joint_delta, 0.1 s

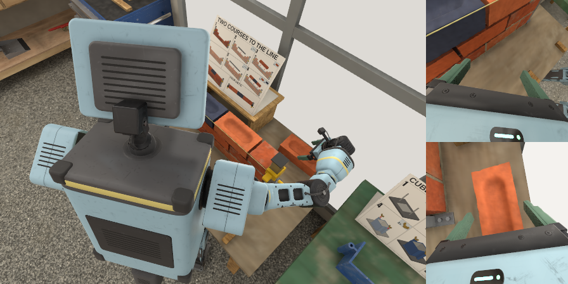R joints 47 54 -18 49 -90 78 -87, 489 -562 96, 29 46 -84, 84 -54 0, 110. L joints 42 26 -34 116 -113 82 -34, 405 46 208, 5 -70 -71, -100 -7 0, 110. Torso joints 475. Base. Camera -221 -260 1191, 51 13 -85, 23 -97 0

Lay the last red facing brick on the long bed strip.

R516469485456488479476500 B500500500
